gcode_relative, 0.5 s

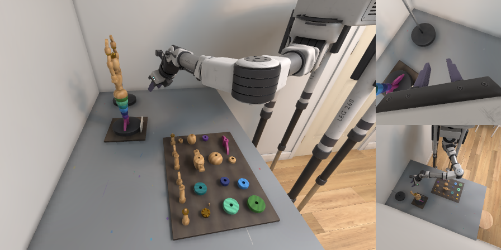R 670 -360 128, 26 -59 -76, -91 -42 1, 40. Base. Camera 867 400 495, -35 -72 -60, -91 42 3

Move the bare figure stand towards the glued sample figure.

G91 G1 X57.6 Y-84.4 Z57.7 A-3.0 B-1.4 C33.9 S40.1
